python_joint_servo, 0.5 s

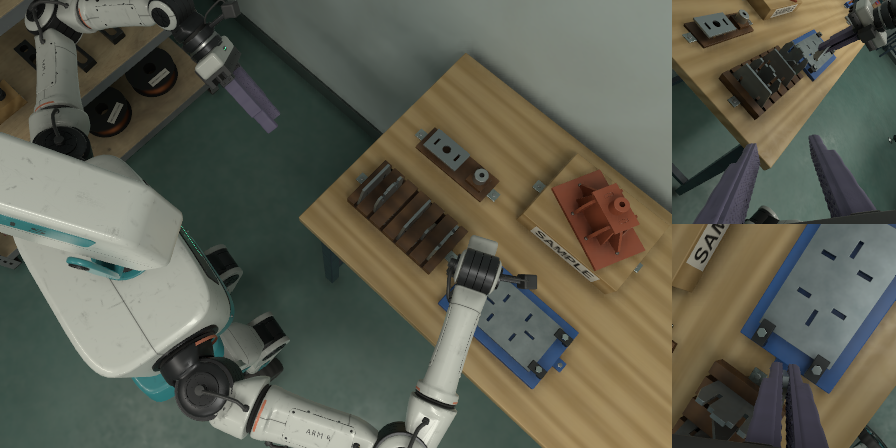R joints 94 58 -84 91 -96 88 89, 550 -350 106, 24 -1 -97, -80 -57 -19, 5. L joints 71 70 -49 123 119 -64 31, 400 121 226, 19 -78 -60, -42 -62 66, 53. Torso joints 347. Base. Camera 225 -338 1155, 16 22 -96, 81 -59 0
right.servo_j([1.648, 1.015, -1.470, 1.597, -1.670, 1.537, 1.548])
right.gripper.move(0.005)
left.servo_j([1.238, 1.225, -0.860, 2.153, 2.071, -1.109, 0.544])
left.gripper.move(0.053)
torso.move(0.347)
base.move(0.000, 0.000, 0.000)

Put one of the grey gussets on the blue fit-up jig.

right.servo_j([1.651, 0.862, -1.554, 1.298, -1.781, 1.650, 1.706])
right.gripper.move(0.000)
left.servo_j([1.238, 1.225, -0.860, 2.152, 2.072, -1.110, 0.544])
